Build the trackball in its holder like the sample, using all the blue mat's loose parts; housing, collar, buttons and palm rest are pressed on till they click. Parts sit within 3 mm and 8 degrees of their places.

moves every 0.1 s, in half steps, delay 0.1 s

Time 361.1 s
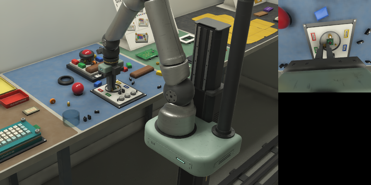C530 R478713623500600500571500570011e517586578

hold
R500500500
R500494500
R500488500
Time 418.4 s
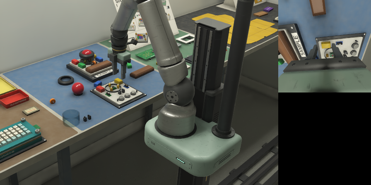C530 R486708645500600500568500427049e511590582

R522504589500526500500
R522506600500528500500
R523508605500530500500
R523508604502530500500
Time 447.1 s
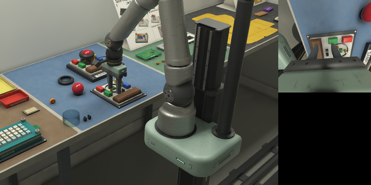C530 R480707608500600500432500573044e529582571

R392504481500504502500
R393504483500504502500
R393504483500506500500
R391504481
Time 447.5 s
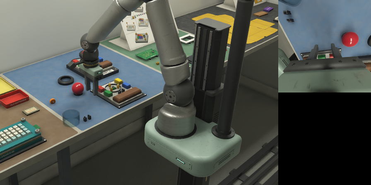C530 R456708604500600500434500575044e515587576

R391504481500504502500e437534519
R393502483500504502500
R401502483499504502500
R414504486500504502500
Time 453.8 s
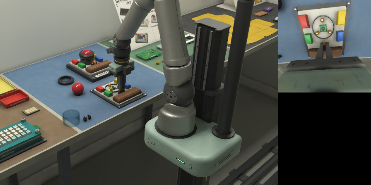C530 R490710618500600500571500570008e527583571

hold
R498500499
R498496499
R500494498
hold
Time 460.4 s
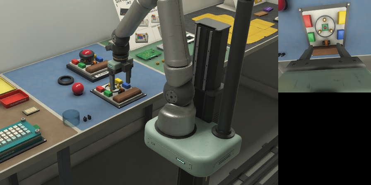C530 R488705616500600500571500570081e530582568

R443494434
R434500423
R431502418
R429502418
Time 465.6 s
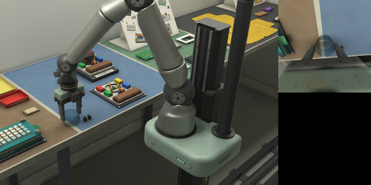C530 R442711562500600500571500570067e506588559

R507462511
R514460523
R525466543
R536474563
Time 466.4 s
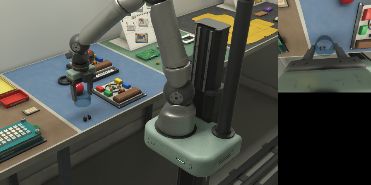C530 R453699582500600500571500570067e521583562

R554500596
R554500596
R554500596
R554500594
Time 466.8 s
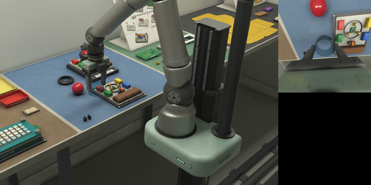C530 R466699603500600499571501570067e524582566

R550500589e505504530
R545500578
R535504559
R522510538
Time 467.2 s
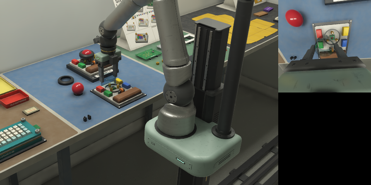C530 R477699622500600500571501570067e525583572

R511512522
R504512509
R500508502
R500504500
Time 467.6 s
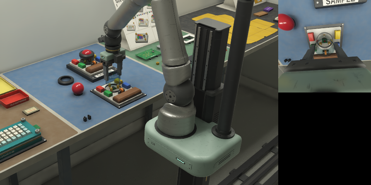C530 R480702628500600500571500570067e524584575

hold
hold
R500506500
R500514500
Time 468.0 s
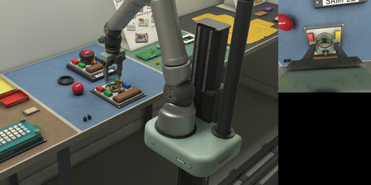C530 R480702628500600500571500570067e523584575

R500518500
R500520500
R500516500
R500510500
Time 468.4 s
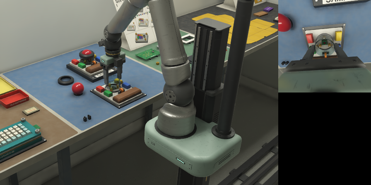C530 R480706628500600500571500570067e521585577

R500508500
R500508500
R500506500
R500506500
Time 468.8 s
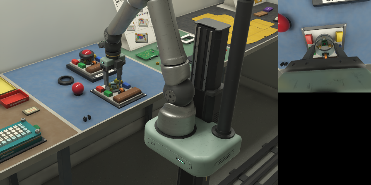C530 R480708628500600500571500570067e520586578

hold
hold
R500508500
R500514500
R500522500
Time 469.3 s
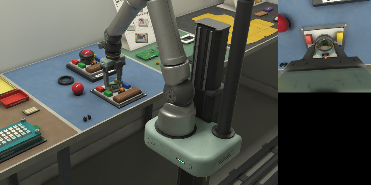C530 R480709628500600500571500570067e520586578

R500528500
R500530500
R500528500
R500520500
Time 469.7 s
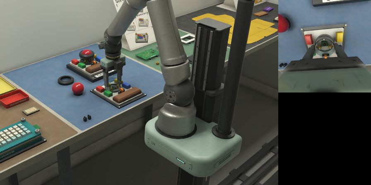C530 R480709628499600500571500570067e519586579

R500514500
R500508500
R500504500
hold
R500502500
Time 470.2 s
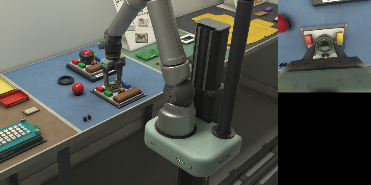C530 R480710628500600500571500570067e520586578

hold
hold
R500502500500498500510
R500502500500498500507
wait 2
R500496500
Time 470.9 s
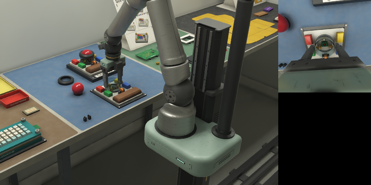C530 R480710628499600500571500571074e520586579

R500490500
R500480500
R500472500
R493470498
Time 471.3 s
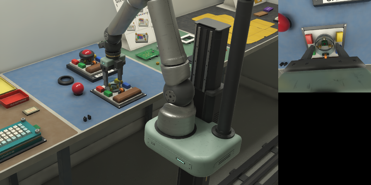C530 R480707628499600500571500571074e521586577

R483474496
R468482493
R446492488
R424498483
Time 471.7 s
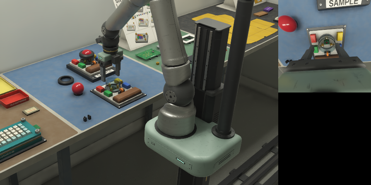C530 R476702627499600500571500571074e522585575

R407500481
R402502478
R402502478500502500500
R418500483e458520512
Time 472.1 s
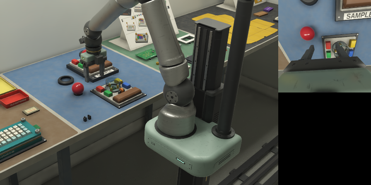C530 R457701623500600500571500571074e512588576

R437500486
R461500493
R478500495
R491500498
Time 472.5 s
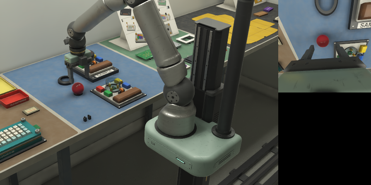C530 R442701620500600500571500570074e504592578

hold
hold
hold
hold
R500514500500500500493
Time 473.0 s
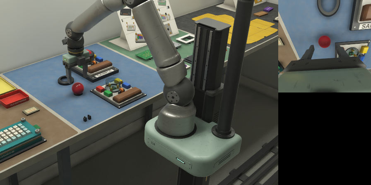C530 R441701620500600500571500570074e504592578

R500528500
R500534500
R500534500
R500528500
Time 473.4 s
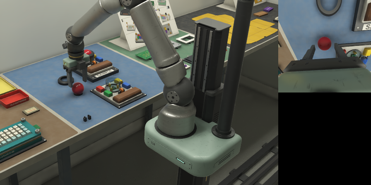C530 R441707620500600500571500570067e502594579

R500516500
R500506500
hold
hold
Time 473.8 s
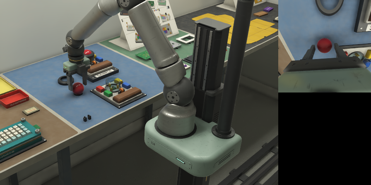C530 R441710620500600500571500570067e500595580

hold
R500500500500500500481
hold
hold
hold
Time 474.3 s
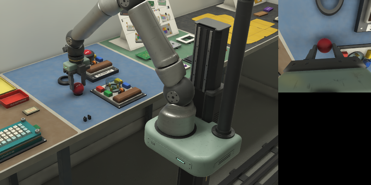C530 R441710620500600500571500570053e500595580

R500496502
R500488502
R504476501
R511464502
R530454505
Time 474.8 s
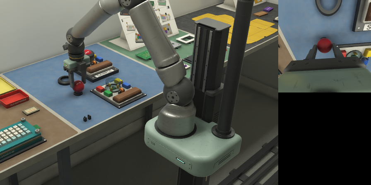C530 R442707620500600500571500570053e501594580

R556452511
R580454518
R596460522
R605470524
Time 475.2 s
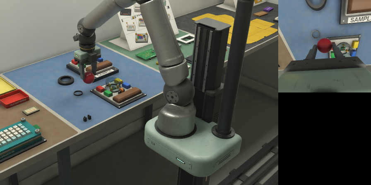C530 R456697623499600500571500570053e512588576

R602484523
R587498518
R563508514
R539516507
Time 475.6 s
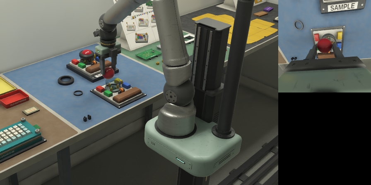C530 R477694628499600500571500570053e525583572

R517520504
R504520501
R500516500
R498510500
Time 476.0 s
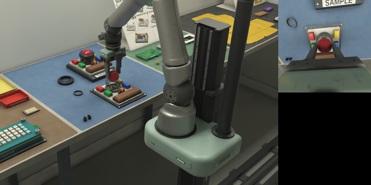C530 R480699628500600500571500570053e525583573

hold
hold
hold
R500504498
R501510498
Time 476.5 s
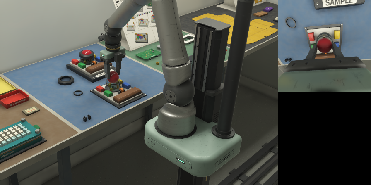C530 R480700628500600500571500570053e524584574

R500514498
R500516500
R500512500
R500508500
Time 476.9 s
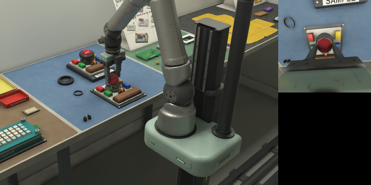C530 R480703628500600500571500570053e523584575

R500506500
R500506500
R500504500
R500504500
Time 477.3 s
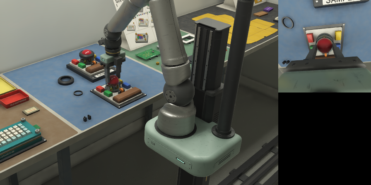C530 R480704628500600500571500570053e522585576

hold
hold
hold
R500502500500500500537
hold
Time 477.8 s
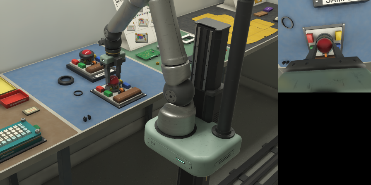C530 R480705628500600500571500570053e522585576

hold
hold
R500498500
R500492500
R500484500
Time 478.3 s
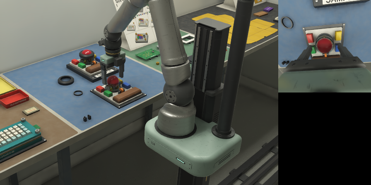C530 R480705628500600500571500570090e522585576

R500474500
R498468500
R494468501
R487474505
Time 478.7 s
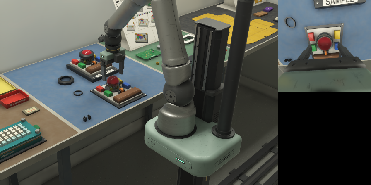C530 R480700628500600500571500570090e524584574

R468484512
R447494519
R426500524
R410502530e446528540
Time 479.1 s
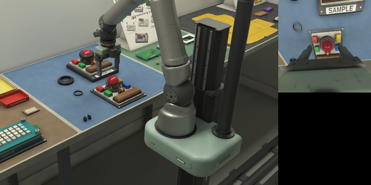C530 R473696631500600500571500570090e521585575

R401506534
R400512536
R395522534
R397532533
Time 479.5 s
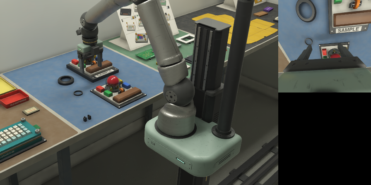C530 R452697638500600500571500570090e507592584

R403538534
R412540529
R429538523
R450534516
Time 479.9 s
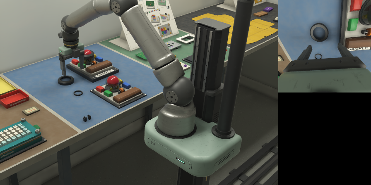C530 R430705645500600500572500570090e491606592

R472526511
R487518505
hold
R500502500
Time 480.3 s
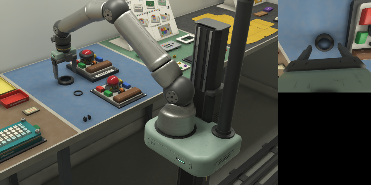C530 R423711648500600500571500570090e485613595

R500500500
hold
R500502500
R500512500
R502522500
R501528498
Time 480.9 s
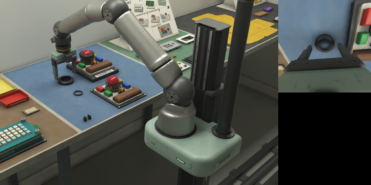C530 R423712648500600500571500570090e485613595

R500526500
R498520500
R500512500
R500506500
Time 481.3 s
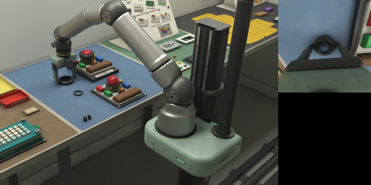C530 R423718648500600500571500570090e484615596

R500502500
hold
hold
R500500500500500500460
R500500500500500500460
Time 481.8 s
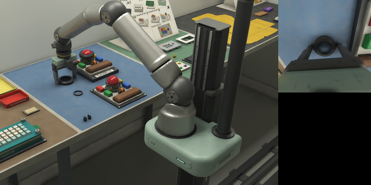C530 R423718647500600500571500570090e483616596

R500500500500500500460
R500500500500500500490
R500498500500500500490
R500492500500500500490
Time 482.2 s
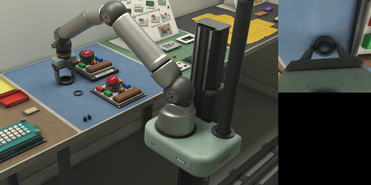C530 R423718647500600500571500570076e483616596

R504482499
R517470494
R534458488
R559448482
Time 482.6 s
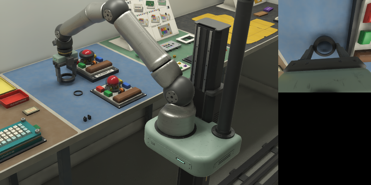C530 R425713647500600500571500570076e485613595

R580444474
R595444469
R603448465
R607458464
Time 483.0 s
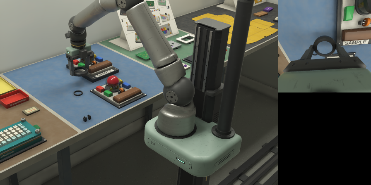C530 R444701640499600501571500570076e499599588

R605468466
R603482467
R601494467
R588500471
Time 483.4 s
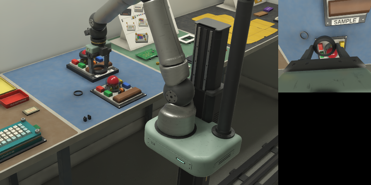C530 R467695633499600501571500570076e516587578

R569502477
R542510486
R519516493
R506522499
